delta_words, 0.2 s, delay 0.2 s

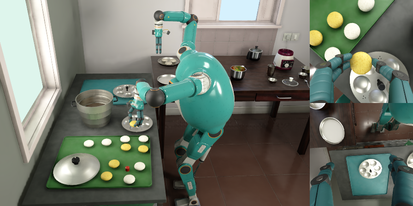R 37 715 2019, 0 100 0, 5 0 -100, 126, tips 0 -75 146, 12 74 147, -12 74 147. L -110 972 1423, -20 94 -27, -64 8 76, 46, tips 0 32 145, 12 -30 146, -12 -33 147. Base. Camera 1046, 1 51 86, 100 -2 0

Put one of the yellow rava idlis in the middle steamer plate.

R right 0 tipaway 0 L left 7 away 30 cw 1 close 15t500498499i500500500m500504500 B500500500
